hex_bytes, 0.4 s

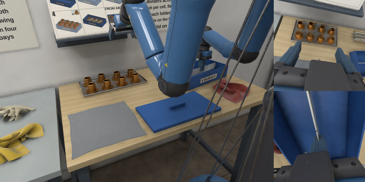R 390 439 1098, 0 100 0, -51 0 86, 2. L -76 162 856, -28 67 69, 93 0 38, 94. Base. Camera 500, -2 47 88, 100 5 0

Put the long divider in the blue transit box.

8067F689F800800800FFF800800800800800800000800800800
